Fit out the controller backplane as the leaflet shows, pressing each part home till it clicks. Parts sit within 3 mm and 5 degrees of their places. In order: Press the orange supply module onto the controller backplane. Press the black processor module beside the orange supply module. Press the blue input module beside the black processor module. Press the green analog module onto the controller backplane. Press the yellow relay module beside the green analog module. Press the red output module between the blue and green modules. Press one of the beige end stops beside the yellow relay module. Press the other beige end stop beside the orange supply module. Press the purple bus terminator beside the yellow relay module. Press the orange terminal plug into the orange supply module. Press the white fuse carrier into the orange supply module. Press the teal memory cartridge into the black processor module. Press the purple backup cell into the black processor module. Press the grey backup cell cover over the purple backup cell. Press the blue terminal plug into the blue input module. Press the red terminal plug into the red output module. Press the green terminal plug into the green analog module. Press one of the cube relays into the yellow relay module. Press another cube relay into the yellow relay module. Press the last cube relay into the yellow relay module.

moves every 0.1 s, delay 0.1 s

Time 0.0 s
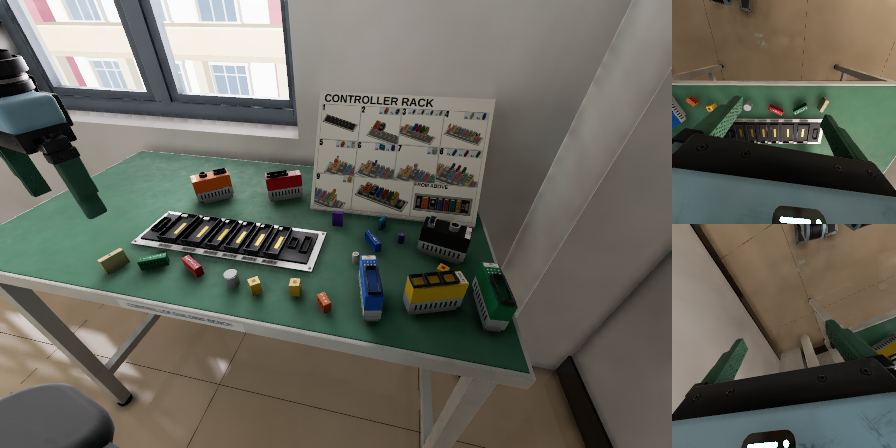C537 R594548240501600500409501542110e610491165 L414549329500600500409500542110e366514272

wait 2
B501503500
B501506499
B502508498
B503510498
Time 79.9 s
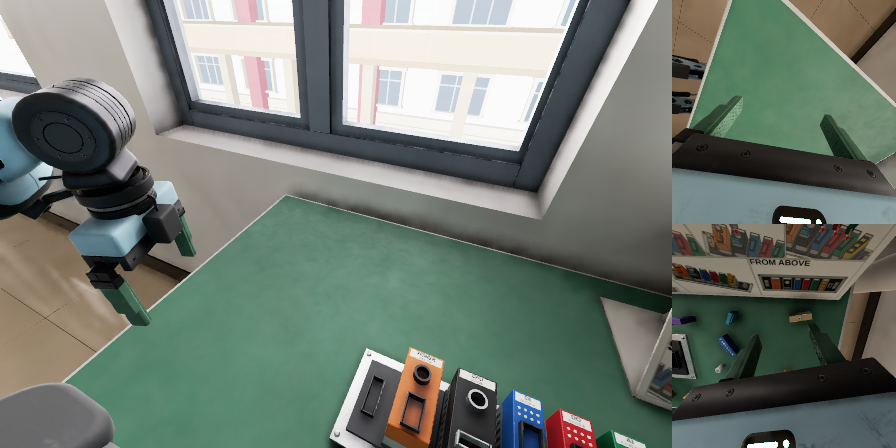C537 R673580249504598520598501478066e633543174 L443576318501600500508500600110e371535292

R512507498
R504506499
R501503500
hold
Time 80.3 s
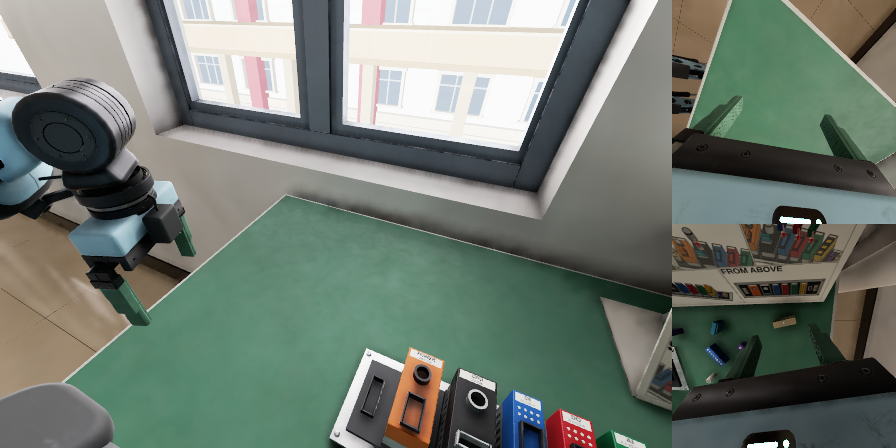C537 R678583248505598520597500476066e633544174 L443576318501600500508500600110e371535292

hold
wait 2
R499511499
R498522498500501500500
R499530499
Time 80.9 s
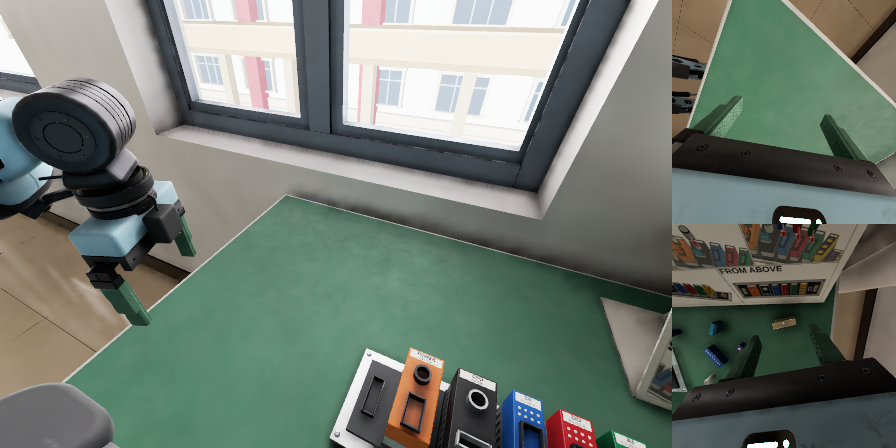C537 R678585248505598520597500476066e633544174 L443576318501600500508500600110e371535292

R500532501
R500529503
R500522504
R501514503
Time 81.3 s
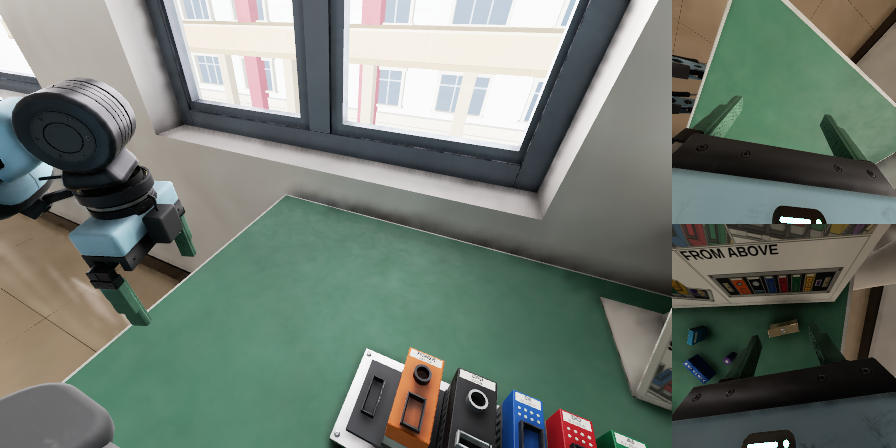C537 R677598249505598520597500475066e633547173 L443576318501600500508500600110e371535292

R501508501e500499500
Re500497500
hold
hold
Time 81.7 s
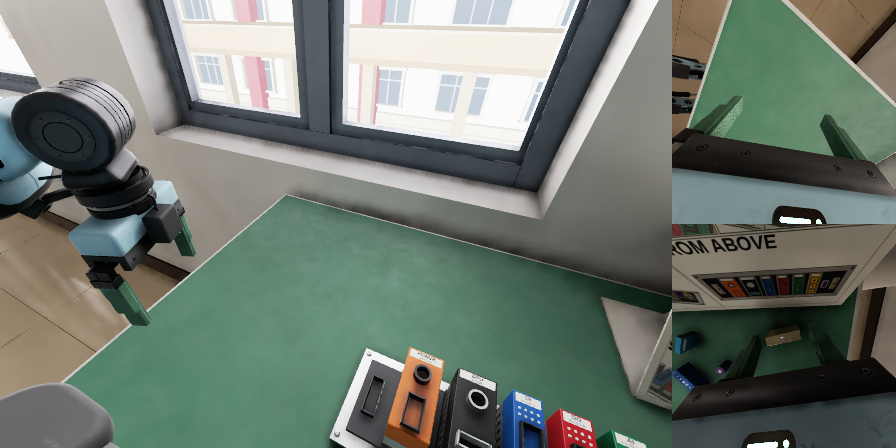C537 R678602250505598520597500475066e633547174 L443575318501600500508500600110e371535292

hold
R500500500500500500460
R500500500500500500460
R500500500500500500460
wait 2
R500500500500500500460
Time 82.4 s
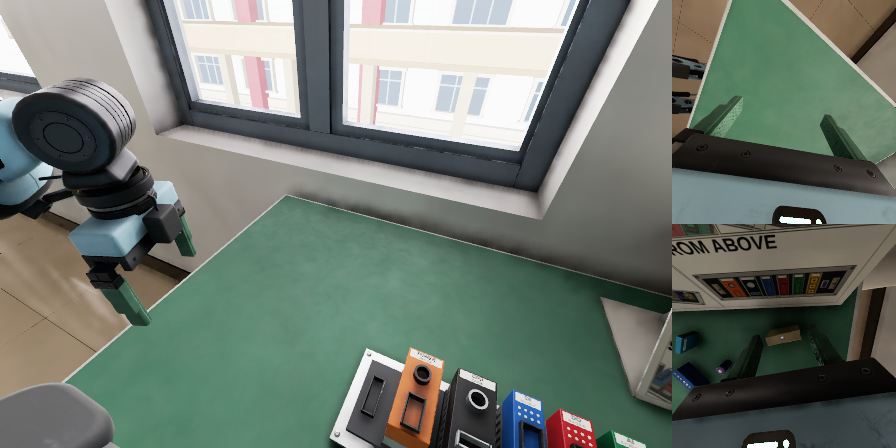C537 R678602250505598520597500475055e633547174 L443576318501600500508500600110e371535292

R500500500500500500460
R500500500500500500490
R499494501500500500490
R499485501500500500490
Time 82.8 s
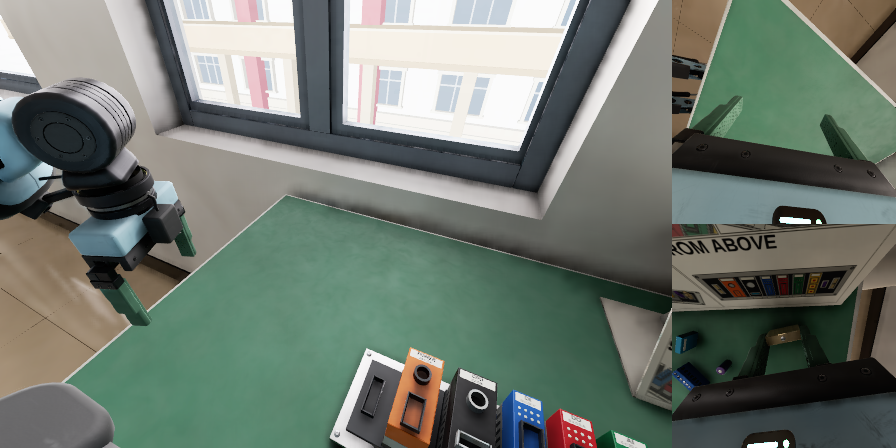C537 R678602250505598520597500475043e633547174 L443576318501600500508500600110e371535292

R495474504
R487464509
R478463515
R469470520
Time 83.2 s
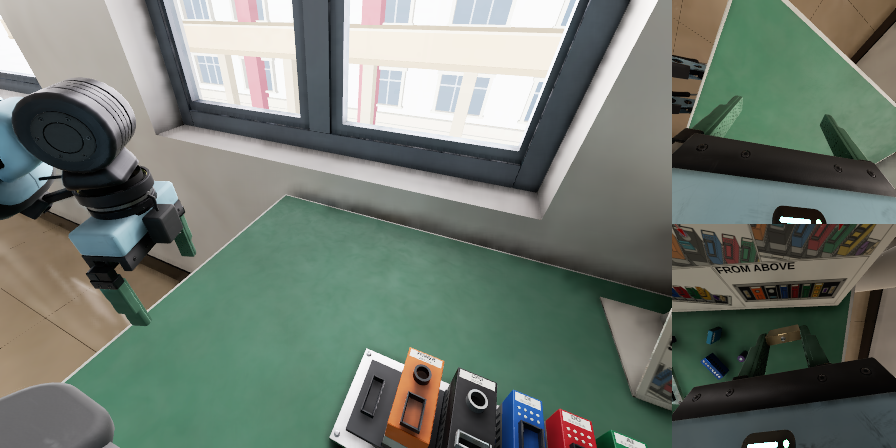C537 R674589252505598521597500475043e633545174 L443576318501600500508500600110e371535292

R464478524
R461483526
R460486527e502494516
R460487527e502492518
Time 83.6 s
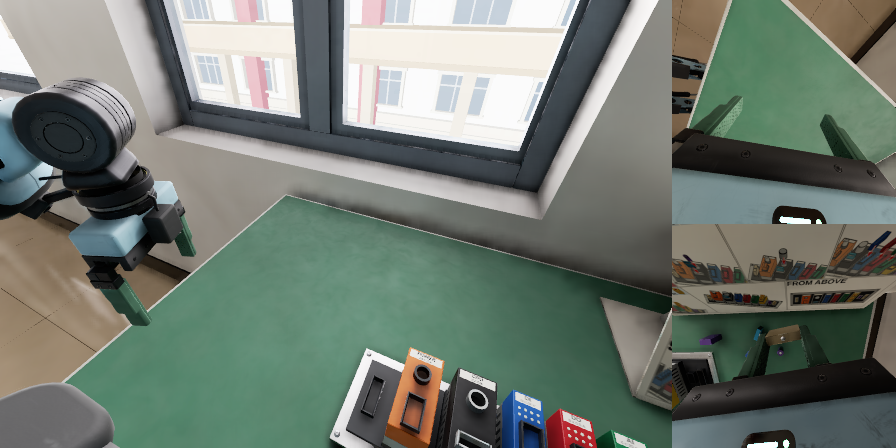C537 R658580263506598520597499475043e634543178 L443576318501600500508500600110e371535292

R460487527
R460487526
R460486526
R460486526
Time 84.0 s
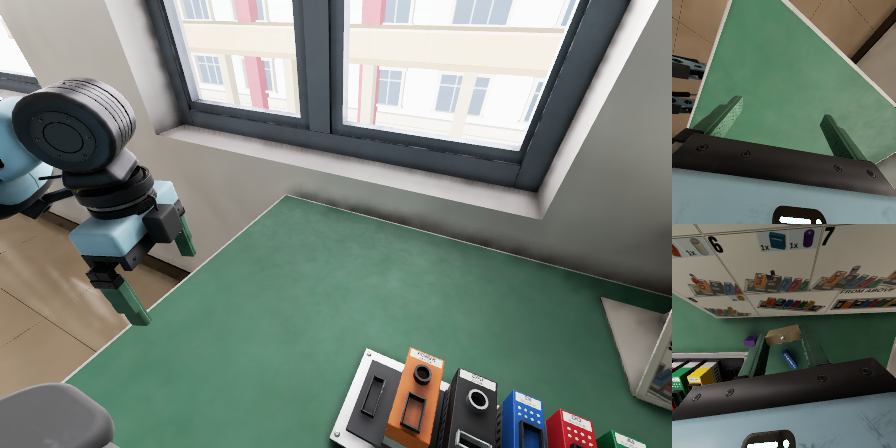C537 R640574275506598520597499475043e634540187 L443576318501600500508500600110e371535292

R466488523
R474492517
R484495511
R493498505
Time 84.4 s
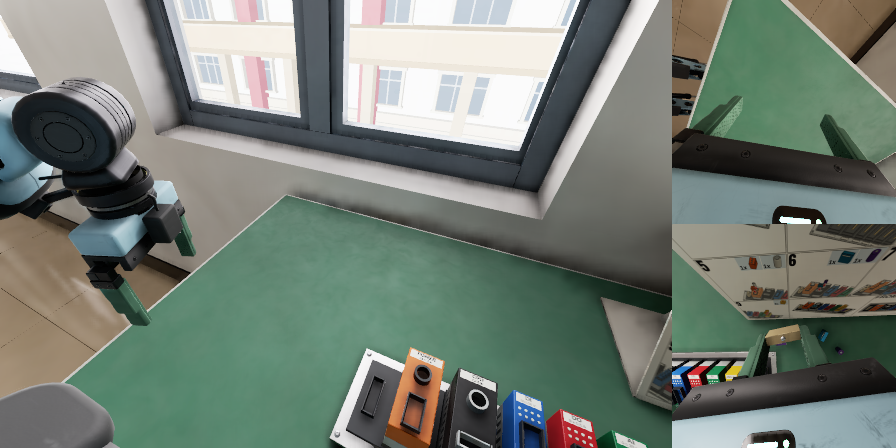C537 R627569283506598520597499475043e633538198 L443576318501600500508500600110e371535292

hold
hold
B499500500
B492497500
B478493500
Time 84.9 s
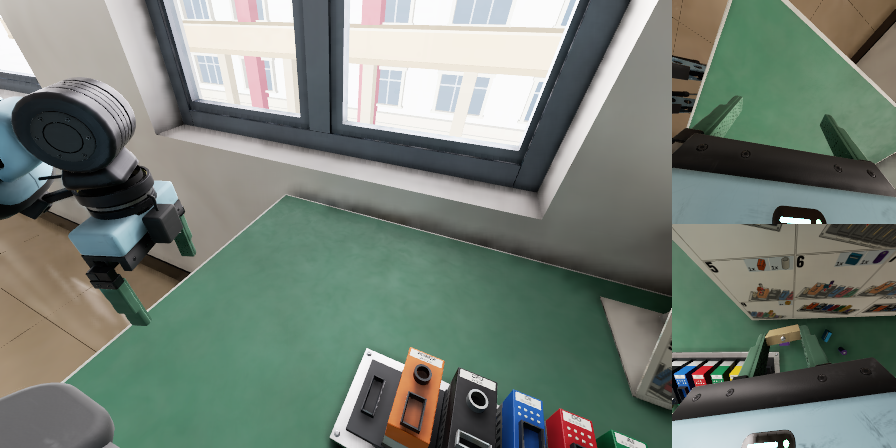C537 R626569284506598520597500475043e633538200 L443576318501600500508500600110e371535292

B464489500
B453485500
B448484500
B450484500
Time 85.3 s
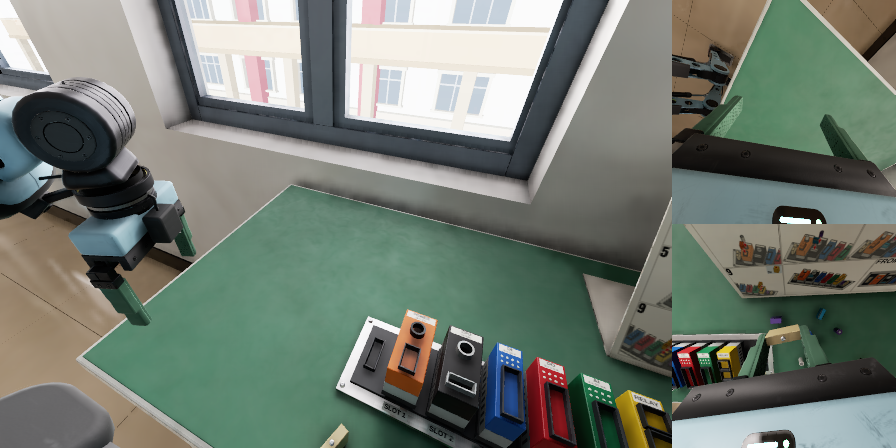C537 R626569284506598520597500475043e633538203 L443576318501600500508500600110e371535295

B457486500
B468490500
B483495500
R500501503
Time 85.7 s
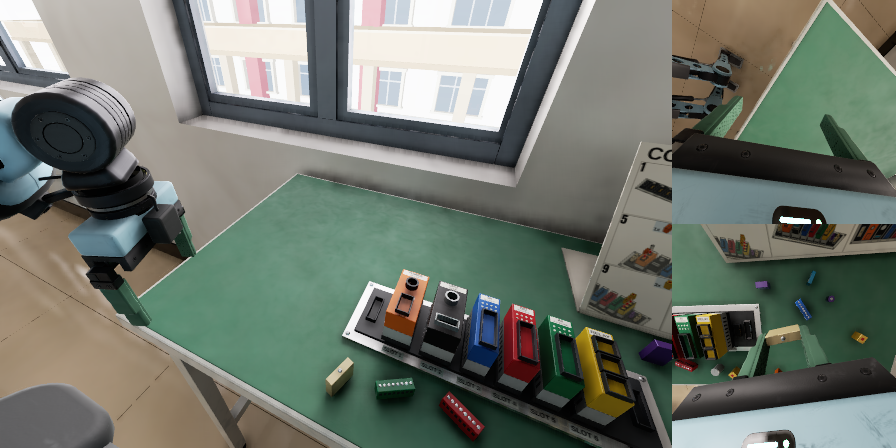C537 R626569284506598521597500475043e633538202 L443575318501600501508499600110e371535294

hold
hold
hold
hold
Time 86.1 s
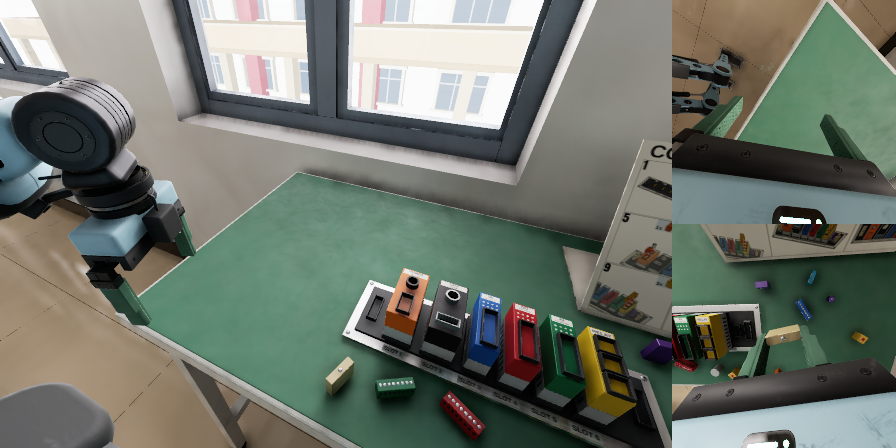C537 R626569284506598520597500475043e633538200 L443576318501600500508500600110e371535292

hold
hold
R496497502
R491494502500499500500
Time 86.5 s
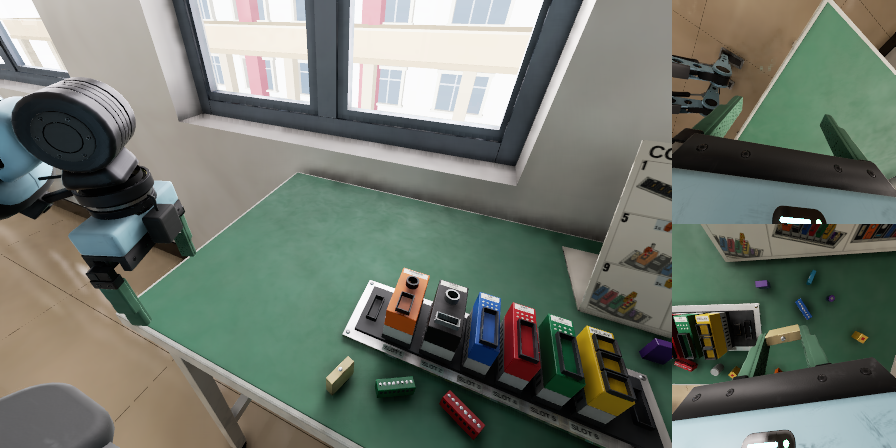C537 R626569284506598520597500475043e633538200 L443576318501600500508500600110e371535292

R489497503500491500500
R490504503500483500500
R490509503500478500500
R488511503500474501500
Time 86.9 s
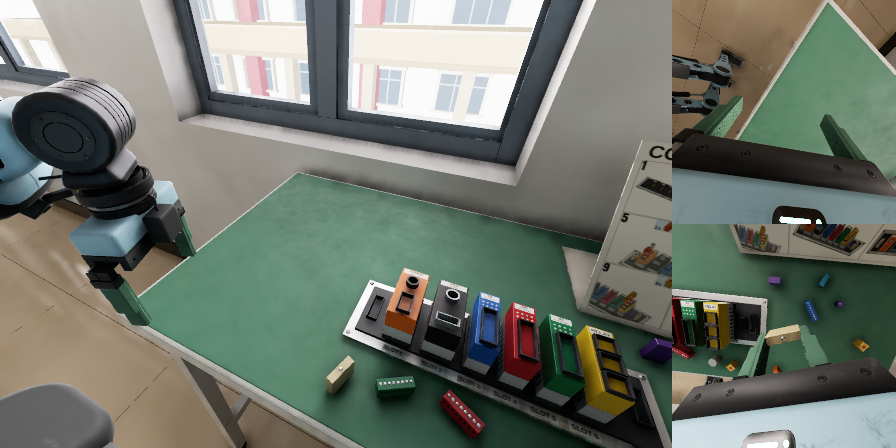C537 R621569285502598521600499492043e633538201 L443576318501600500508500600110e371535292

R486513504500473501500
R485515504500474500500
R484517504501473500500
R484518504501473501500
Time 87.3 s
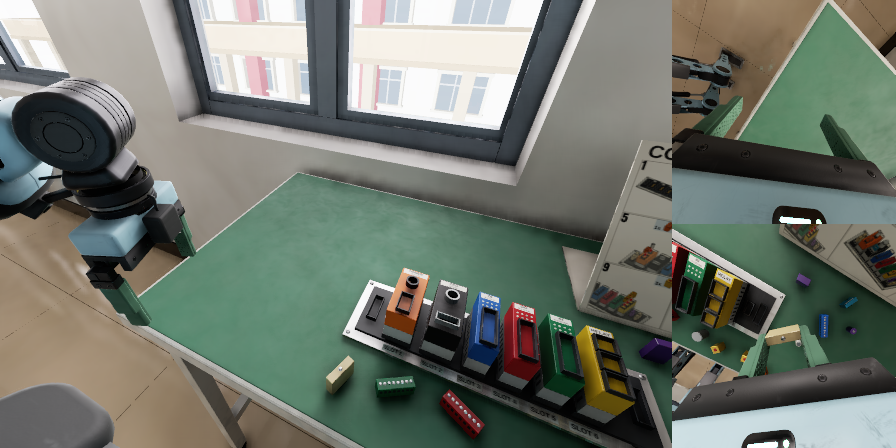C537 R615575287494598520594499533043e633541203 L443576318501600500508500600110e371535292

R484518503500473501500e499505506
R485518503500473500500e498503509
R486516503500474500500
R487515503500474500500
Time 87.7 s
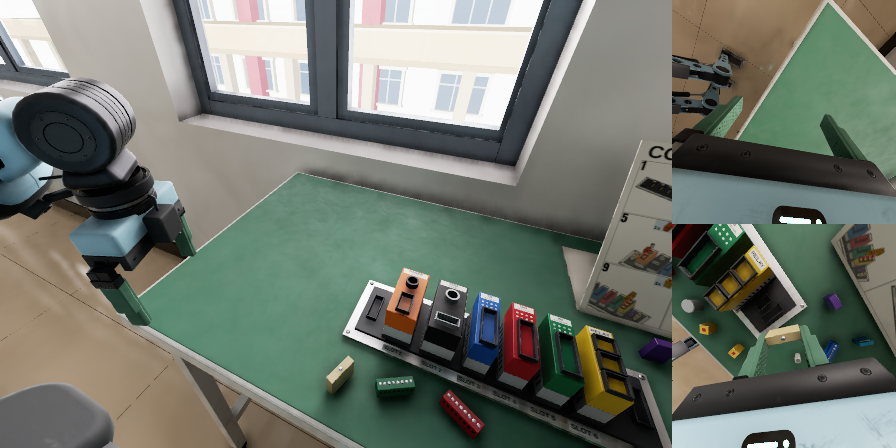C537 R608583289486598515573500569043e632544206 L443576318501600500508500600110e371535292

R489514502500474500500
R490514501500477500500
R490516502500487500500
R491517503500496500500
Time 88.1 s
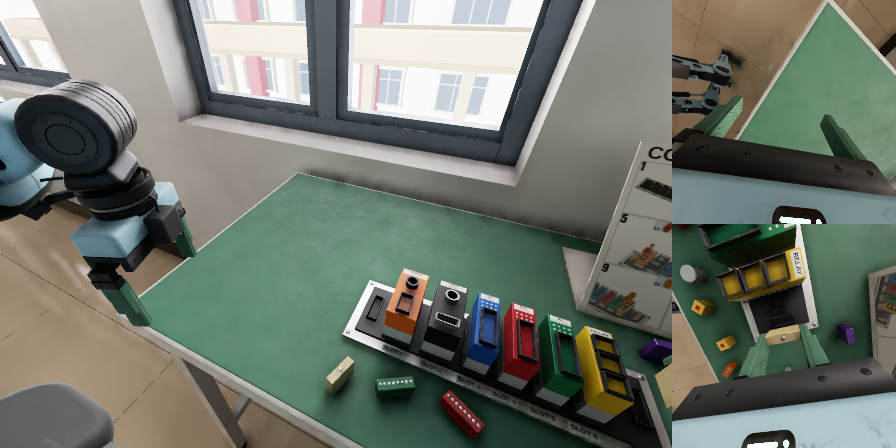C537 R603590290482598509544500590043e631547210 L443576318501600500508500600110e371535292

R494514502
R497508500
R499504500
R500501500
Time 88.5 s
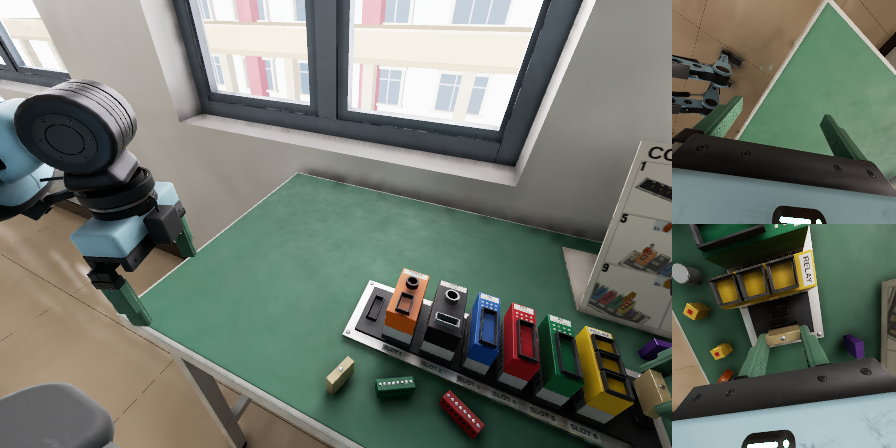C537 R601595291481598509543500590043e631550211 L443576318501600500508500600110e371535292

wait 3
R500500500500499500500
R500502499
R499504498
R499504498501500499500
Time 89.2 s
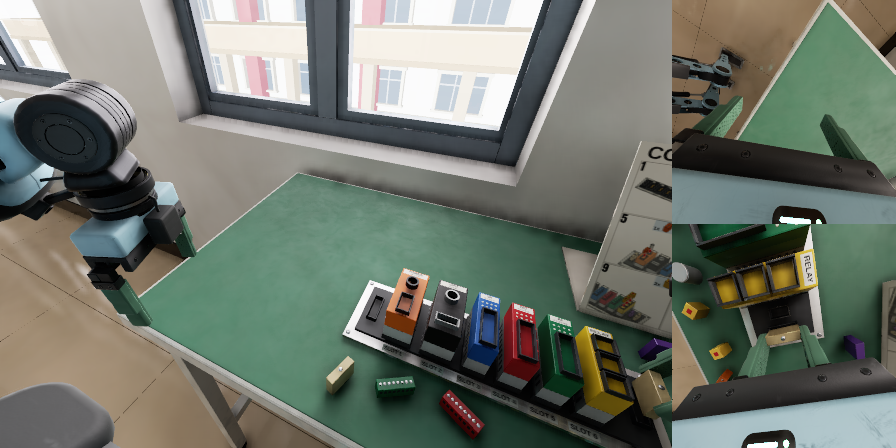C537 R601595290481598509542500591043e631550211 L443576318501600500508500600110e371535292

R499504499
R500505499
R500506500
R500505500
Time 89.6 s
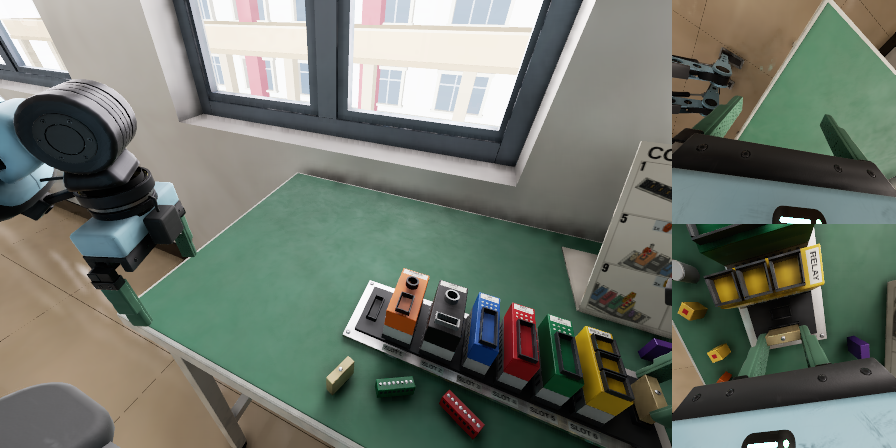C537 R601597290482598509542499591043e631551210 L443576318501600500508500600110e371535292

R500505500
R500505500
R501506500
R501508500
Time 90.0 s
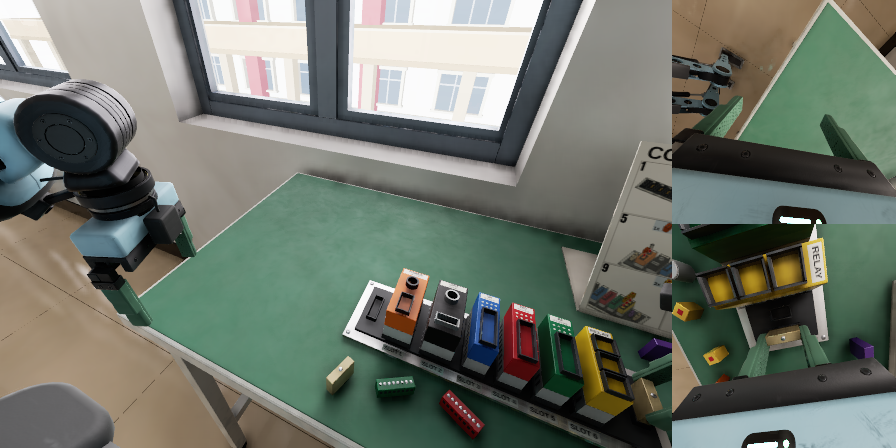C537 R601599290482598510542499591043e631551210 L443576318501600500508500600110e371535292

R501510500
R501512500
R501513500
hold
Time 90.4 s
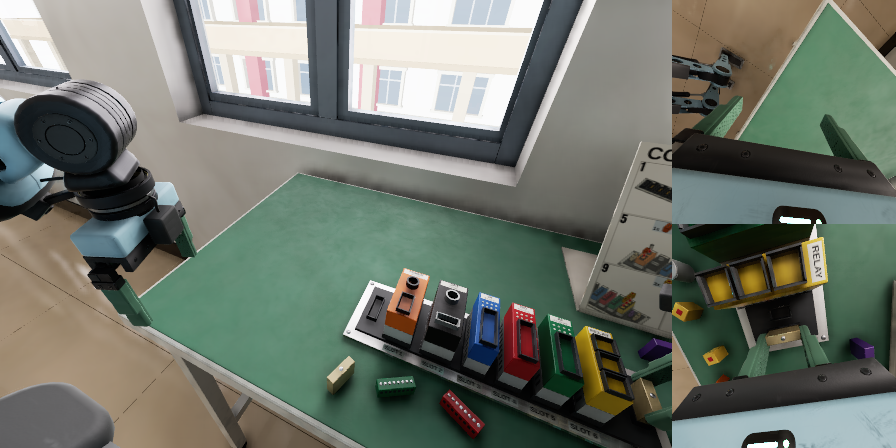C537 R601600290482598510542499591043e631552211 L443576318501600500508500600110e371535292

hold
R501507500
R501502500500500499510
R501501500
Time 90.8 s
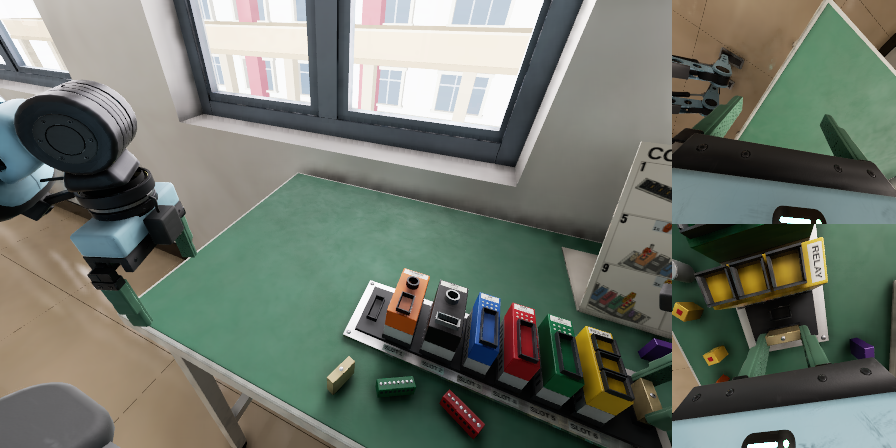C537 R601599290482598509542499591043e631552211 L443576318501600500508500600110e371535292

R500500500
R499499500500500500500
L500498500
L500490500
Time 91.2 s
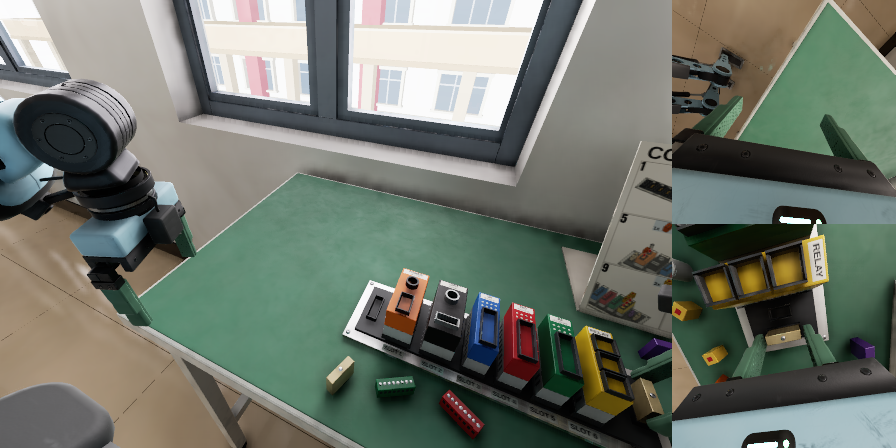C537 R601600290483598509542499591053e631552211 L443576318501600500508500600110e371535292

L500481500
L500477500
L500479500
L500487500
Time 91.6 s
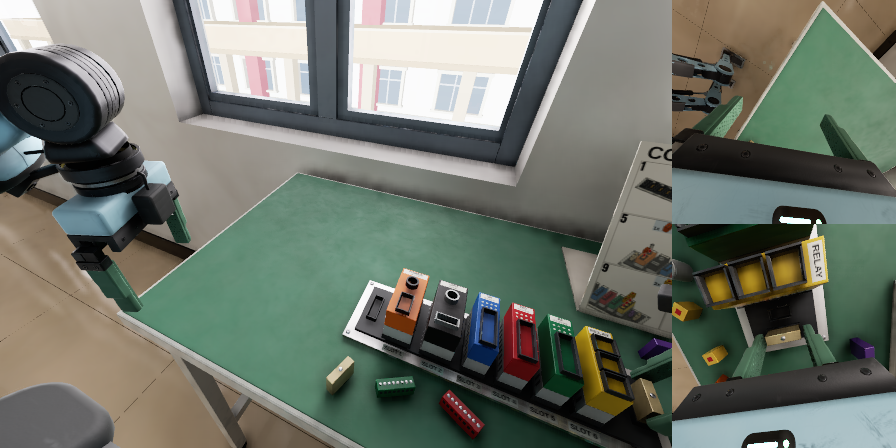C537 R601600290483598509542499591053e631552211 L443568318501600500508500600110e372532292

hold
hold
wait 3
L500500501
hold
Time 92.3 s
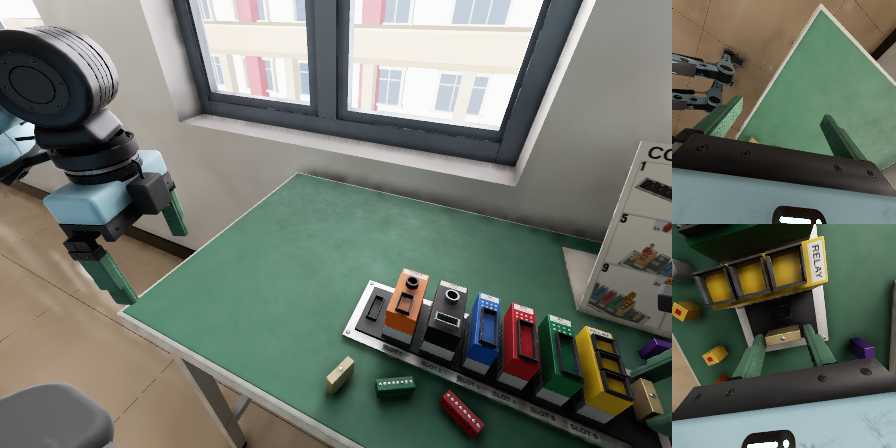C537 R601600290483598509542499591053e631552211 L443566318501600500508500600110e372531293

hold
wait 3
L499500500500499501500
L498500500
L497500500500498500500
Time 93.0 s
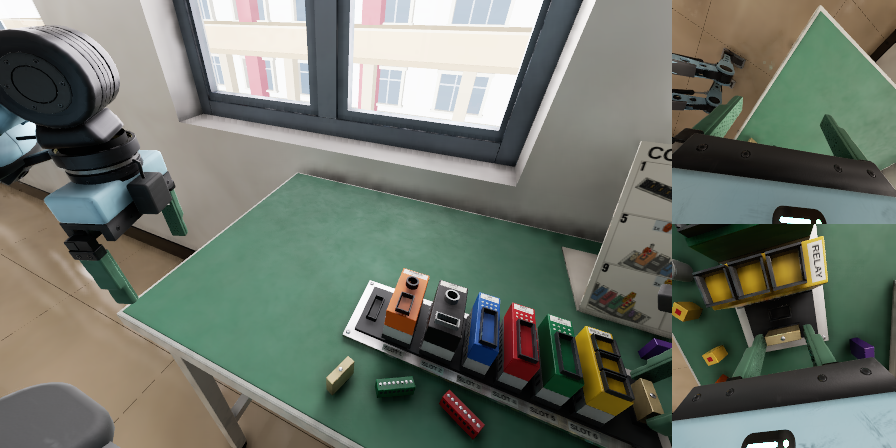C537 R601600290483598509542499591053e631552211 L443566318500600500507500600110e372531293

L496500500500498499500
L495500500500498499500
L495500500500497500500
L494500500500497500500e497500495
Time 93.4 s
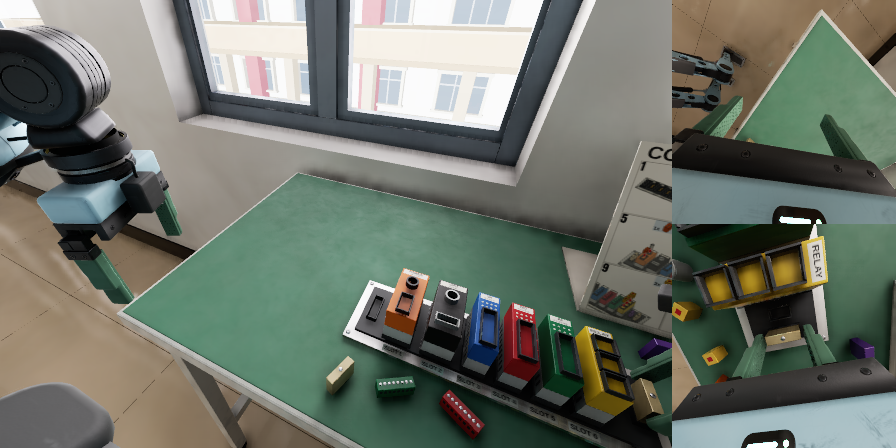C537 R601600290483598509542499591053e631552211 L441566318501600500504500600110e371532291

Re501496500 L494500500500496499500e495500493
L493499499500496499500e495502493
L493500499499496499500e495503494
L493501499499496499500e494504493
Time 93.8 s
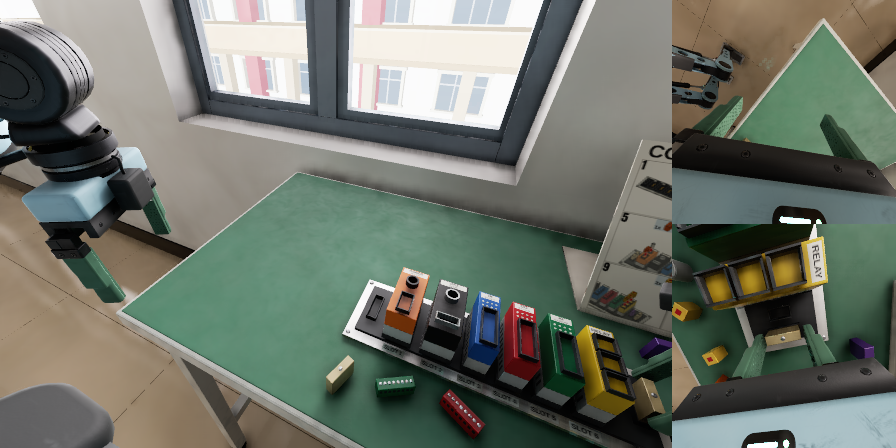C537 R601599290483598509542499591053e631550210 L438565318502600500498500600110e369532289

L493501499499495498500e494505492
L494502499499495498500
L494502499499496498500
L495502498499496498500
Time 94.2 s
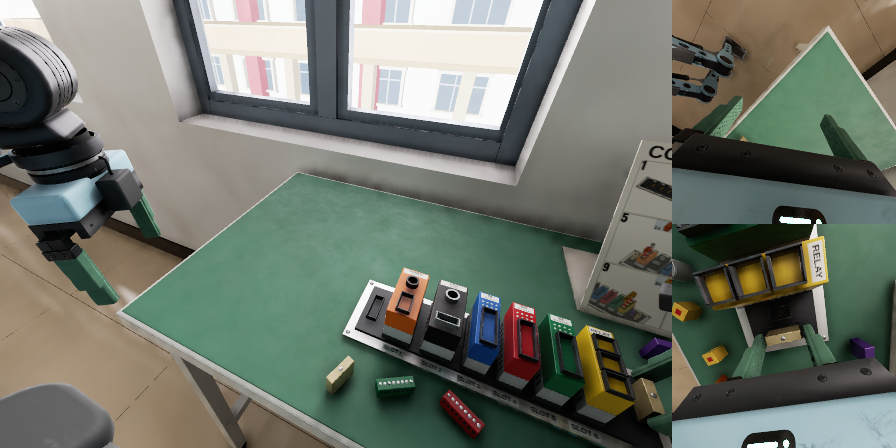C537 R601599290483598509542499591053e631550210 L435566317505600499491502600110e367535286

L496502498499495497500
L497503498499496497500
L498504498498496497500
L499504498498496496500
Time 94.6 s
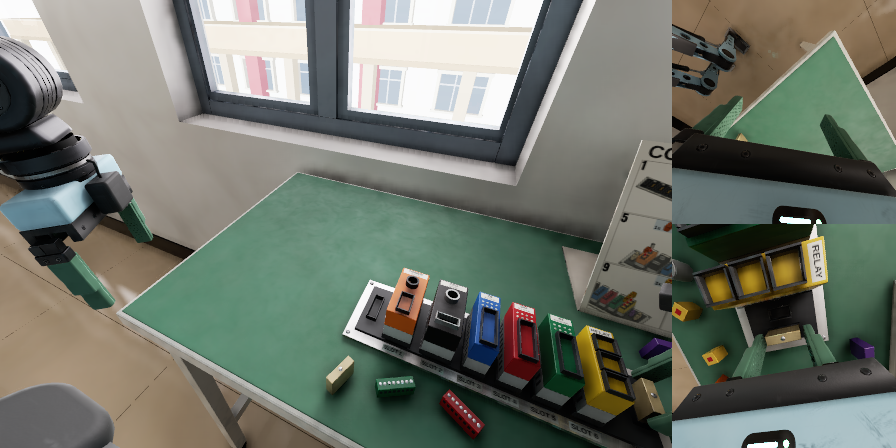C537 R601599290483598509542499591053e631550210 L433567316510599497483505598110e364541283

L501505498498497496500
L503505497498498496500e498508498
L505504497498498496500
L506504497498499496500e499505499
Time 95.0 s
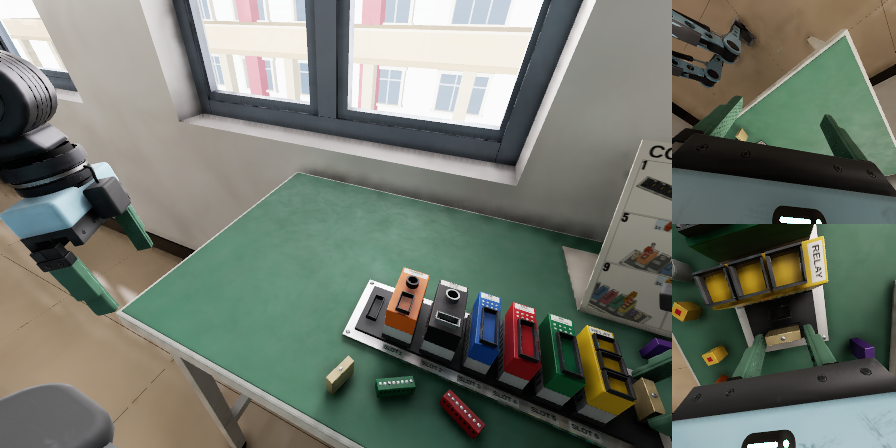C537 R601599290483598509542499591053e631550210 L434568315515599495480508598110e364543282

L508504498497500496500
L510504498497500496500e501499501
L512503498498501496500e501497502
L513502497498502497500e501493502
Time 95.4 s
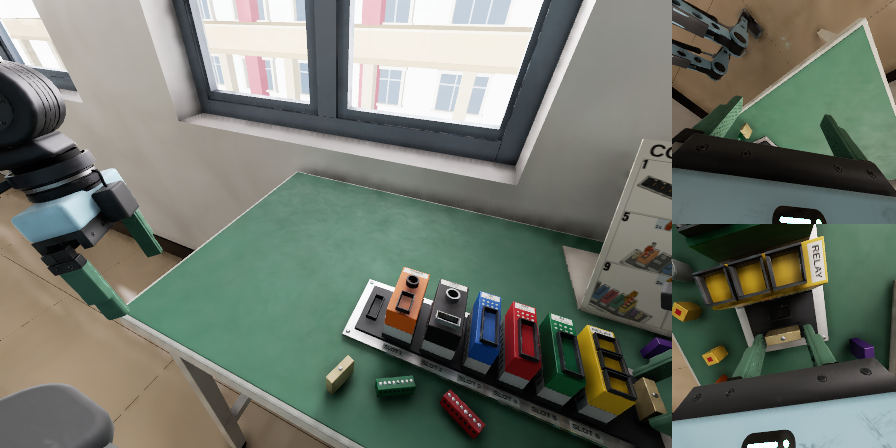C537 R601599290483598509542499591053e631550210 L439570314522597490481514597110e364543282

L514501497499502497500e503489504
L515501498499502497500e516540523
L516501497498503498500e524560532
L524499497499506497500e531559540
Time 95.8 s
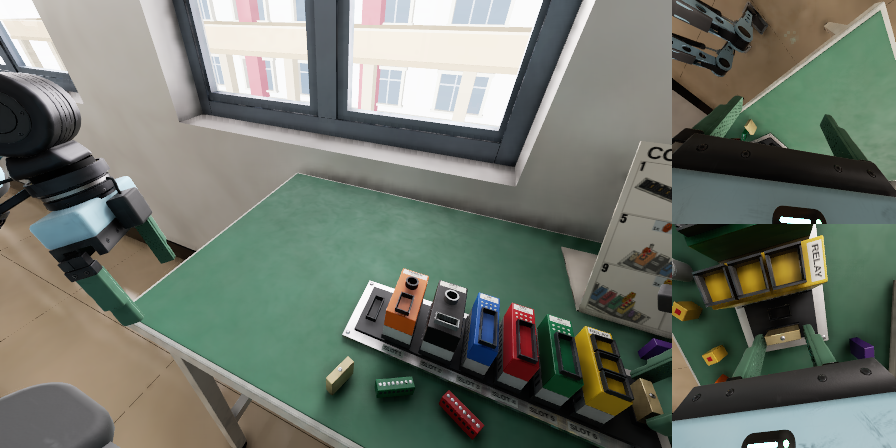C537 R601600290482598509542499591053e631550211 L441572314525596489481516597110e364543283

L536496496499510498500e538548549
L545493495500513500500e543534555
L549491494501515501500e547522558
L549490493502516503500e546511557
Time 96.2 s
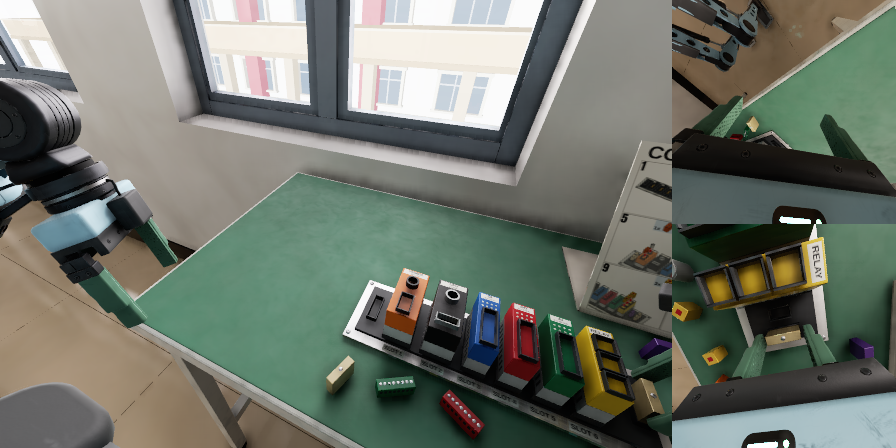C537 R601599290483598509542499591053e631550211 L443572313529595487481519596110e366554285

L547487493504516504500e544499553
L541486493505514505500e541489546
L534487493505512506500e535485538
L525490495504509506500e525482527
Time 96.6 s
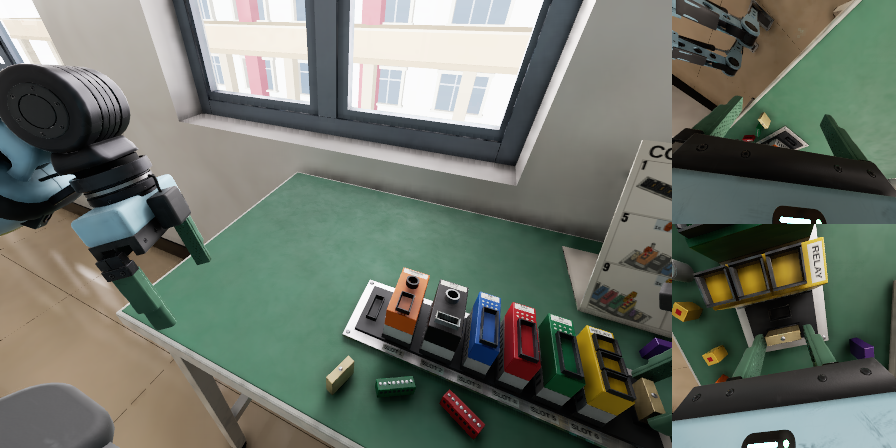C537 R601599290483598509542499591053e631550210 L455569311524596485494517598110e377557299

L515493496503506504500e517485516
L510495497503504503500e510488510
L509495497503503503500e510487509
L508495497503503503500e510488508
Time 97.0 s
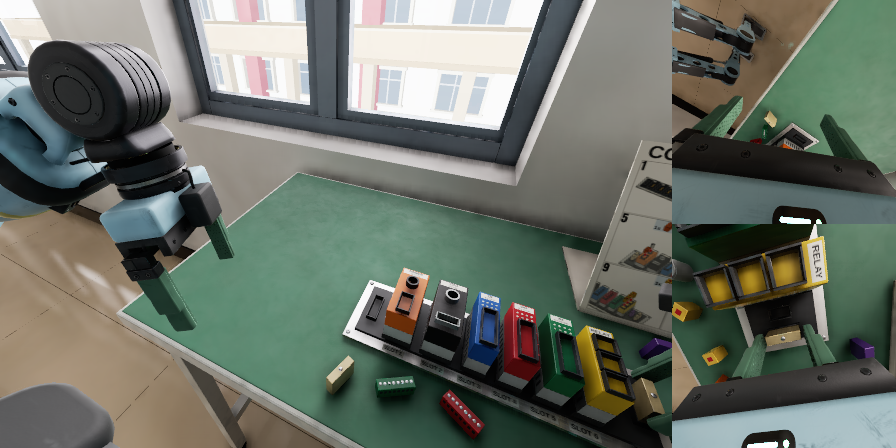C537 R601599290483598509542499591053e631550210 L462567309516598488502511599110e386551308

L507495498503503504500e511487508
L506495498503502504500e510487507
L505496498503502504500e507485505
L504496499503502504500e506485504
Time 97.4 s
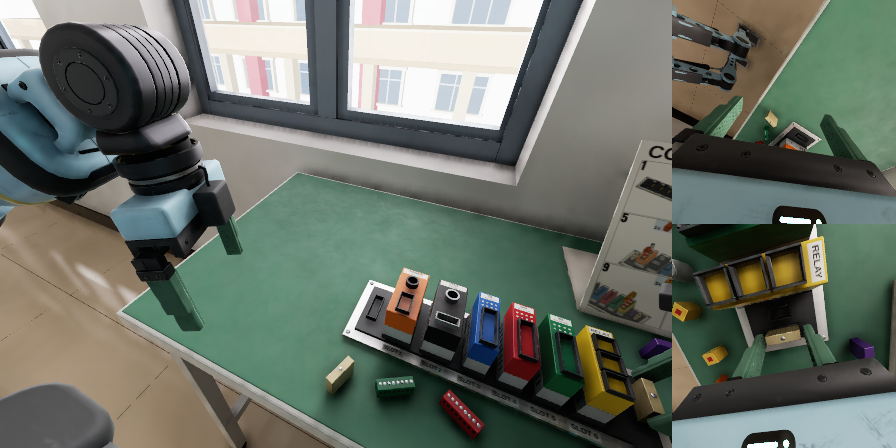C537 R601599290483598509542499591053e631550210 L465564308510599492505507600110e391545311

L504496499503501503500e507489504
L503496499503501503500e505489503
L502497499502501503500e505488503
L502497500502501503500
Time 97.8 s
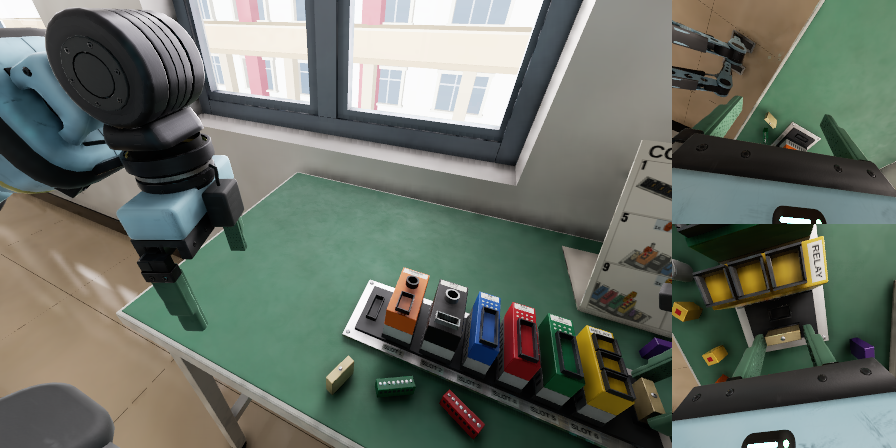C537 R601599290483598509542499591053e631550210 L467563308504600497507503600110e394539313

L501498500502500502500e505493501
L501498500502500502500e502491500
hold
L501499500501500501500
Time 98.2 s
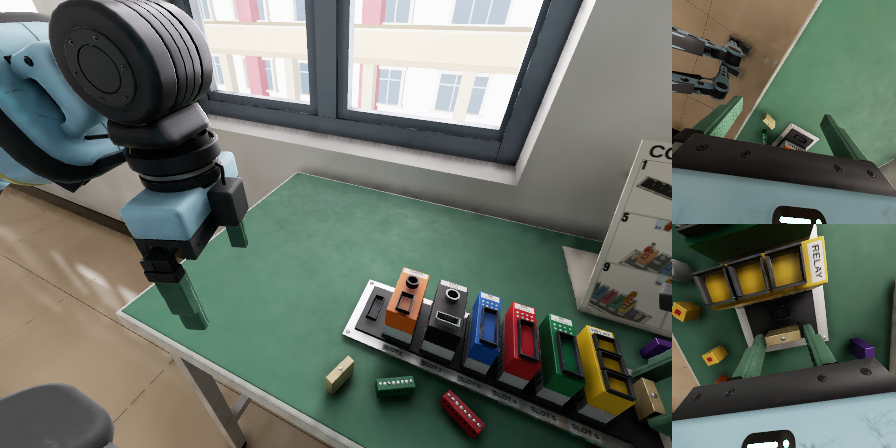C537 R601599290483598509542499591053e631550210 L467561307501600499507501600110e396535313

L500499500
hold
hold
hold
R501490500 L504495499e503491500
